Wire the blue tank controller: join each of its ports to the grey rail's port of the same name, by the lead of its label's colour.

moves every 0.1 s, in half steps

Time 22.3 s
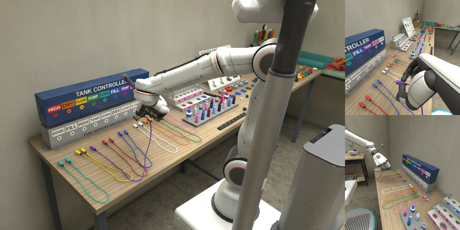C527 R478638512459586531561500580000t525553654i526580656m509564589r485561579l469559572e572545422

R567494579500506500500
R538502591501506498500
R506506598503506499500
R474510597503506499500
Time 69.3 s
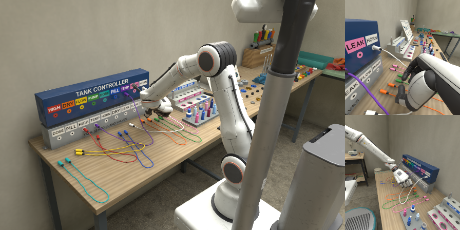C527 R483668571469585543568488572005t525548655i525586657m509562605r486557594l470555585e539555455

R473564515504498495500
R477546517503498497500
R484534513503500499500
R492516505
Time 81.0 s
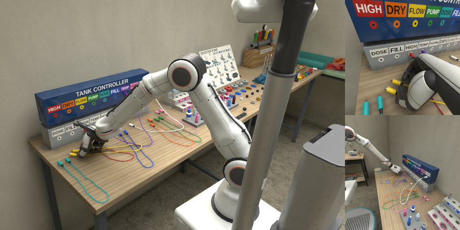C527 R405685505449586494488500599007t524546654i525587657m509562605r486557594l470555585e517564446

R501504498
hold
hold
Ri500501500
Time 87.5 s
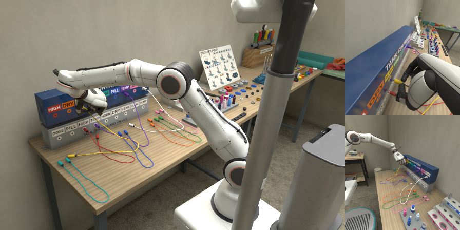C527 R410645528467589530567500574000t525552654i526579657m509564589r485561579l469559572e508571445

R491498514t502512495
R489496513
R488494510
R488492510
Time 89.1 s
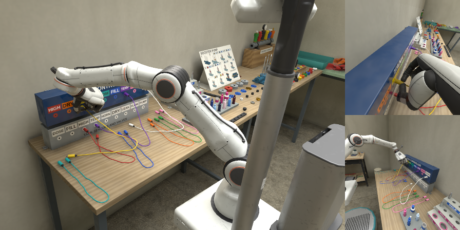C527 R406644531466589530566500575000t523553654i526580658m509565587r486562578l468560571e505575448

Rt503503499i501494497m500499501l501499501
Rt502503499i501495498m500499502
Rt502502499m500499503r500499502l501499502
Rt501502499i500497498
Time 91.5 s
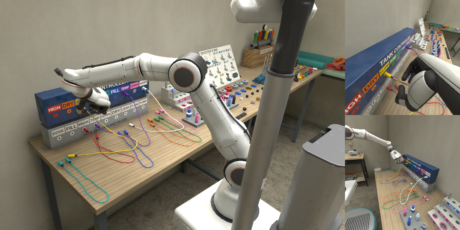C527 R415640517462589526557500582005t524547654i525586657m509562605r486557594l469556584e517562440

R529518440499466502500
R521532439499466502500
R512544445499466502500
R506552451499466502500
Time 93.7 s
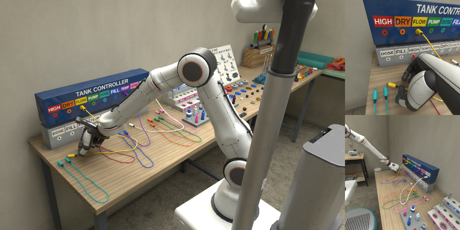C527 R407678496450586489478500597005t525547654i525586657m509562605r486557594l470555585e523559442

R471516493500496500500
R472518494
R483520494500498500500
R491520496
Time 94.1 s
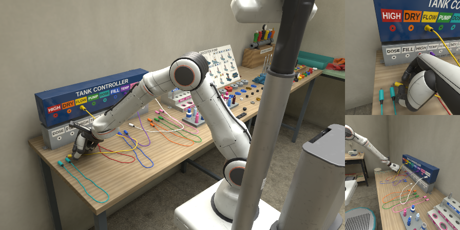C527 R401682495451586488475500597005t525547654i525586657m509562605r486557594l470555585e518562443

R496518499
R498512499
R503506499
hold
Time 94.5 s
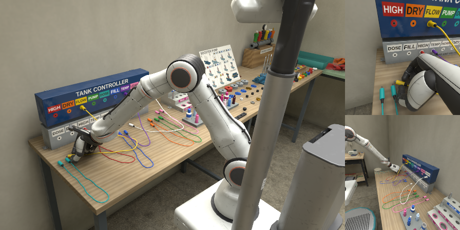C527 R400685495450586488475500597005t525548654i525586656m509562605r486557594l470555585e516564444

hold
Rt499502501i500498501
R504502500t499504501i500496501
Ri500495500
R504502500t500504500i501495500
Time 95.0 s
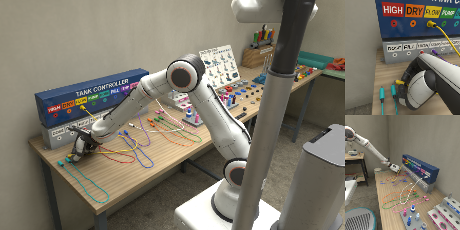C527 R400685494450586488475500597001t525550655i525583657m509562605r486557594l470555585e516564444

Rt499499500i500499500
R504500501t500503498i501496498m500500498r500500499l500501499
R506494502t500508495i501491495m500499495r500500496l500500496
R508482501t501513494i502488493l501501496
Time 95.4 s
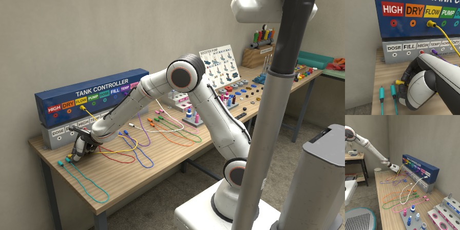C527 R400685495450586487475500597000t525551654i526580656m509561603r486557592l470556583e516564444

R513470499t500508496i501493496m500500495r500500496l501501496
R520464497t500504499i500497499m500500495r500500496l501501496
R529462496m500500495r500500496
R534460496t501504498i501496498m500500496r500501496l500501497
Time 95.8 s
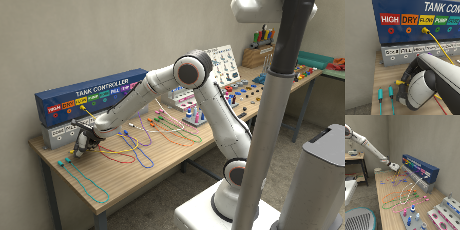C527 R404678494450586488476500597000t525552654i526580656m509561596r486557587l470557578e522559442

R541458492497504501500m500500496r500501496l500501497
R550452491496512500500t501506497i501494496m500500496r499501496l500501497
R557448490496516500500t501504498i501496498m500501496r499501496l500501497
R563446487496518500500t501506497i501495497
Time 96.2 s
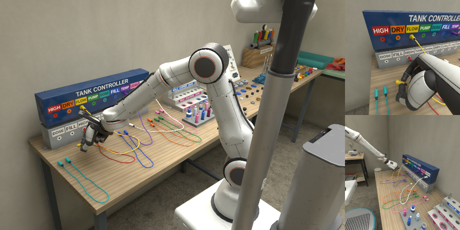C527 R414668492448585490483501599000t525552654i526580656m509562591r486558582l470558574e533553437

R571444486496518500500t501507497i501493497m500502498r500502498l500501498
R577440484496516499500t501508496i501492496
R587434486496516499500t501510496i502491495r500502499
R592434490494518500500t501511495i502490494r499502499
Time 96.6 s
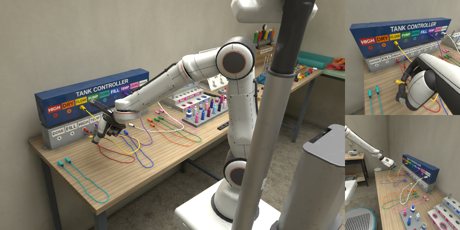C527 R430655490446584495496504600000t525552653i526580656m509563589r486560580l469559572e551546430

R599438499494518500500i502490495
R604444507494516498500t501512495i502489495
R609452518494516498500
R608460526494518498500
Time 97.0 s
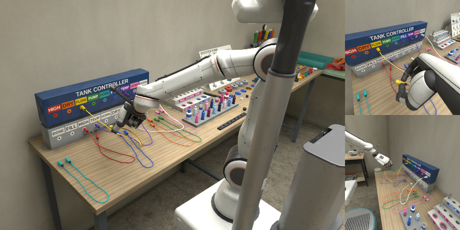C527 R452643491445584499509507599000t525552654i526580656m509564589r485561579l469559572e574545421

R610470537496518500500
R608478547496518500500
R605486557494518498500
R597494565494520498500
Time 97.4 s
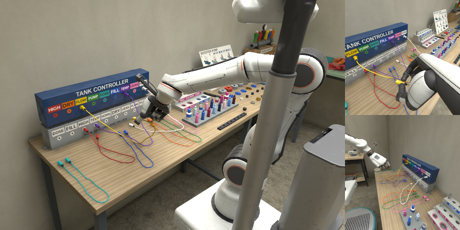C527 R475638501444583503522511597000t525552654i526580656m509564589r485561579l469559572e587548411

R589504576496520499500
R581512586496520499500
R568522596496520499500
R554532601498520499500
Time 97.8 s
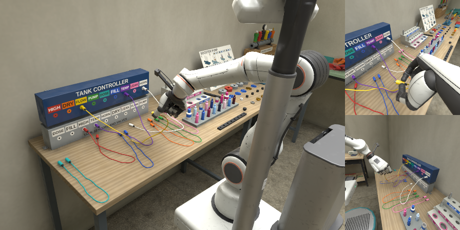C527 R492640519445583507535515592000t525552654i526580656m509564589r485561579l469559572e581547408

R540540605498520499500
R529544609498520499500
R514548610498522499500
R500550609498522499500
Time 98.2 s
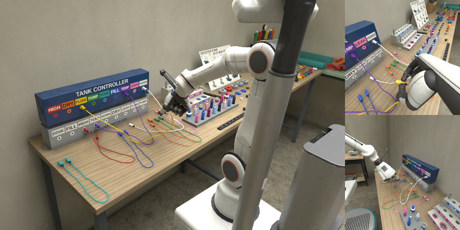C527 R498650542445583512547519586000t525552654i526580656m509564589r485561579l469559572e567545425

R478550603498520499500
R459548598500520500500
R440546586500522500500
R428544578498522499500
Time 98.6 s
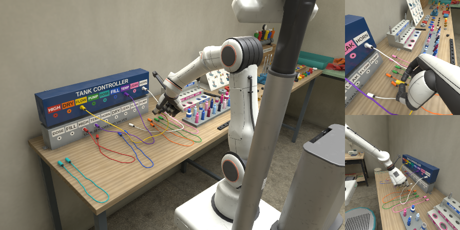C527 R490661563447583516558521578000t525552654i526580656m509564589r485561579l469559572e553549448

R427542569500518500500
R430540561500516500500
R440538552t501512495i502487494
R448534547502504501500
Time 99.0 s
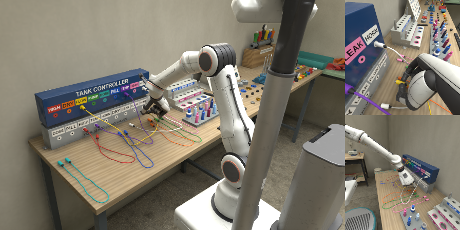C527 R475669577450584520566523571000t525552654i526580656m509564589r485561579l469559572e540559463

R457526539
R464518533t501514494
R473510526
R480506518
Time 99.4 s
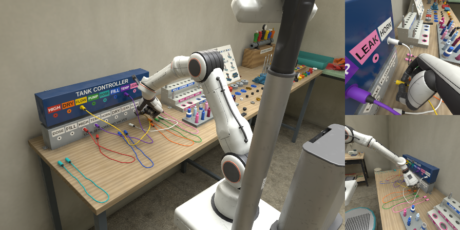C527 R467674584450584521567522571000t524552655i526579656m509564589r485561579l469559572e533566471

R490500509t501512494i502489494
Rt501508497i502492497m500501499
Rt501506497i501494497
hold
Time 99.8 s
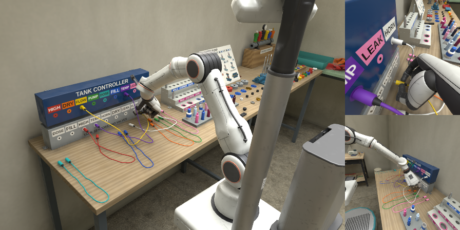C527 R465674586449584521567522571000t525552655i526580657m509564588r485561579l469559572e532567472

Ri501493497
R500498500t501508497i502492496m500500501
R495500507499502502500t501512495i502489494m500499501l500500501
R491500512499504502500i502488494
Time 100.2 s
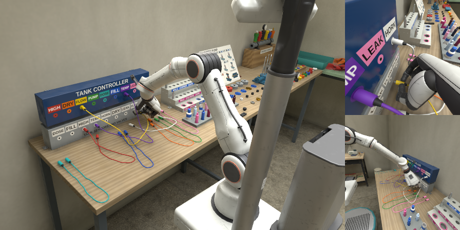C527 R465675586449583521567523571000t525552655i526580657m509564589r485561579l469559572e532568472

R491500514
R489496513l501500500
R488494510
R484490509
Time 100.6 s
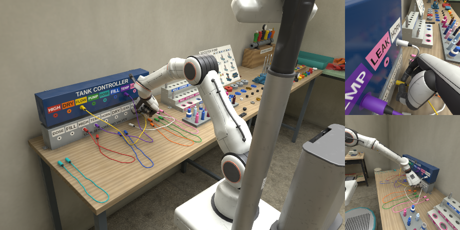C527 R462675589449583522568523570000t524552655i526579657m509564589r485561579l468559572e530570474

R481492510502500501500t503515493i503486492
R481494512t503517492i503484491
R483496511t505519490i504481489
Rt506521489i504479487
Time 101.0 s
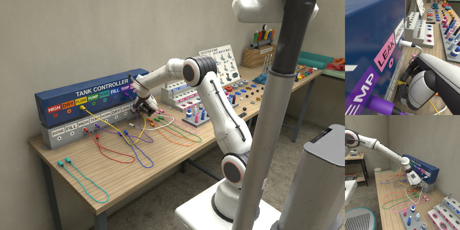C527 R461674590449583522568523569000t520553654i526580657m509564589r485561579l469559572e529572475

Rt507523488i505477486
Rt507524487i505476484
hold
hold
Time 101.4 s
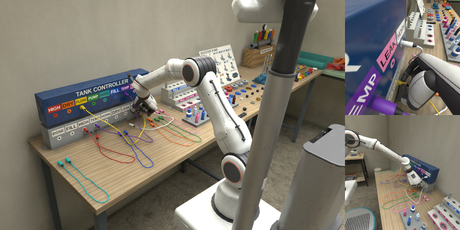C527 R460674591449583522568523569000t520553654i526580657m509564589r485561579l469559572e529572475

R496494499t507519490i504480488m500500502r500499502l501499502
R500494496t505508496i501492494m499499508r500498506l501498505
R501494496t504498500i500502499m499498511r500498508l501498507
R501494496t503496501i499505500m500499508r500497511l501497509
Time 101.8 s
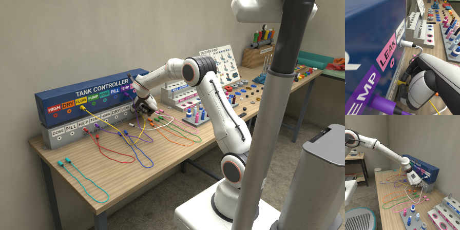C527 R460674590449583522568523570000t522553654i526581657m509562597r485559585l469557577e529571475

R507498492t503495501i500504500
R514504486501498498500t501496501i500503500m500500503
R519508484t500499500i500500499m500500503r500500502l501500502
R519508484498498499500m500500503
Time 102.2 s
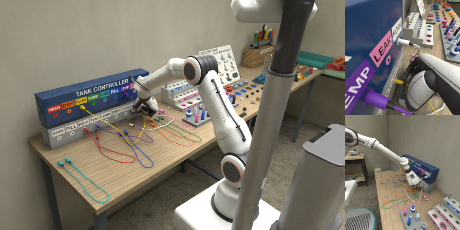C527 R462675588449583522567522571004t525548655i525585657m509561602r486557593l470555584e530570473

R513504488i500499500m500500503
R507500494500498500500
hold
hold
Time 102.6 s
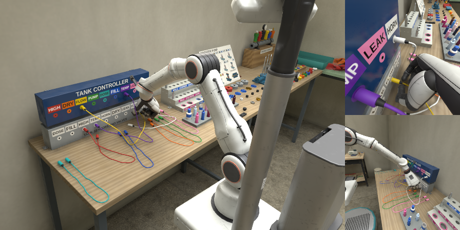C527 R464676586449583521567522571003t525549655i525585657m509561605r486557594l470555585e531569473

Rt500501500i500498500
Rt500505500i501495500
R502498501
Rt500504500i501495500
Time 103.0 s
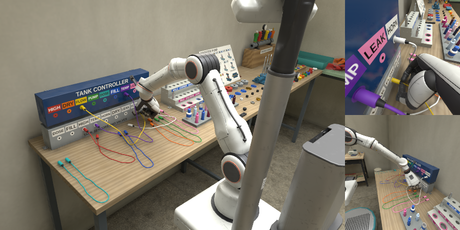C527 R464676587449583521567522571000t525553655i526580657m509561605r486557594l470555585e531569473

Rt500499500i500495500
Rt500498500i500495500
Rt500501499i500498499
Rt501512494i502489493m500501497r500500497l500501497
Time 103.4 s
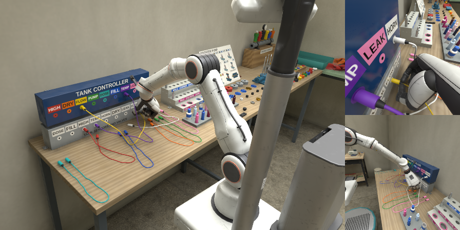C527 R464676587449583521567522571000t524552654i526577657m509561605r486557594l470555585e531569473

Rt503522490i504481488m500500495r500500496l501500496
Rt504524487i505478485r500500496l501501496
Rm500500495r500500496l501501496
Rt504523487m500500496r500500496l501501496
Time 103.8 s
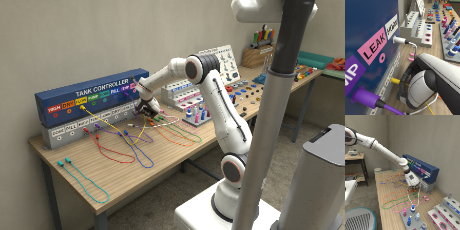C527 R464676587449583521567522571000t525555653i527575656m509562598r486557588l470556579e531569473

Rm500500496r500501496
Rm500500496r500501496l500501497
R501496498
R497494501m500500496r500501496l500501497
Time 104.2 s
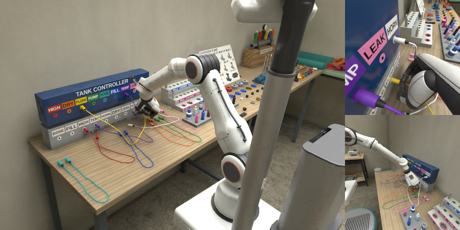C527 R464676587449584521567522571000t524556653i527575656m510562594r486558584l469558575e531569473

R492494503m500501496r500501496l500501497
R490494505
R486492508i505478486m500502498r499502498l500501498
R486492510
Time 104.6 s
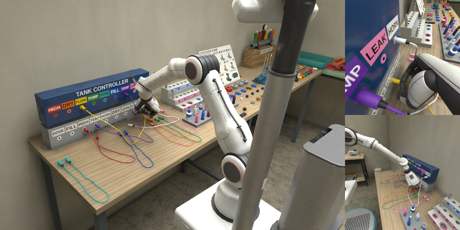C527 R464675587450584521567523571000t524556653i527576656m510564590r486560580l469559572e531569473

R484492509
hold
R483492511
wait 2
R490492505t503521489i504480488m500500499r500501499
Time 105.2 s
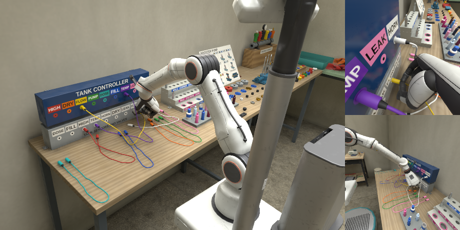C527 R464675587449584521567523570000t524556653i527576656m510564589r485560580l469559572e531569473

R494492498t503517492i504483491r500502499l500501500
R498492495t502512494i503487493m500501498r500502498l500501499
R500494494t502508496i502490495
Rt501506498i501493497
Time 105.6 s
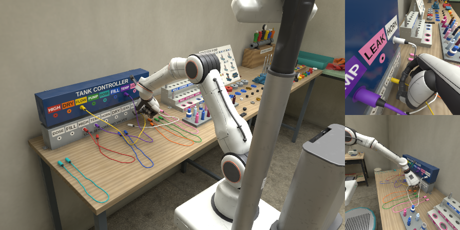C527 R464675586449583521567523571000t525555654i528576657m510565587r486562578l468560571e531568473

Rt500504498i499494497m500499501l501500501
Rt500504498i500495497r500500501
Rt500503499i500495498m500499502r500499502l501499502
Ri500496498m500499502
Rt500501499i500499498m500500503r500498503l501499502
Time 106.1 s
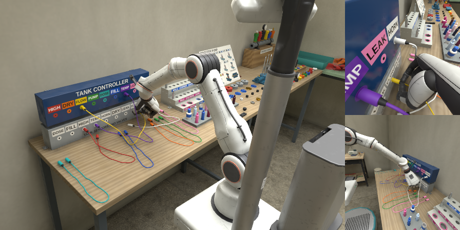C527 R464675586449583521567522571000t524555655i526577657m510563590r486561580l469559573e531568472

Rt500496500i499504499m499498510r500496505l501497507
Rt500493500i499508499m499496510r500497510l501498507
Rt500493500i499507500m499499511r500499506l500498505
Rr500500504l500500502
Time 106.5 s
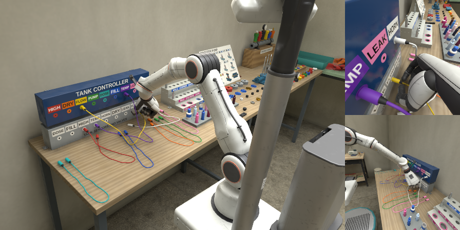C527 R463675586449583521567522571004t524548655i525586657m509561602r486557589l469556580e531568472

Rm500502505r500500503l500500502
Rl501500502
Rr500500503l501500502
Rl501500502
R503496497r500500502
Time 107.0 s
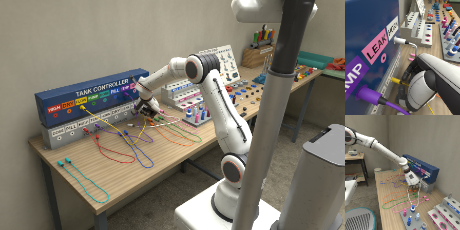C527 R463675586449583521567522571006t524547654i525587657m509562605r486557593l470556583e531568472

R509486493l500499502
R518476486
R529468475
R540468462
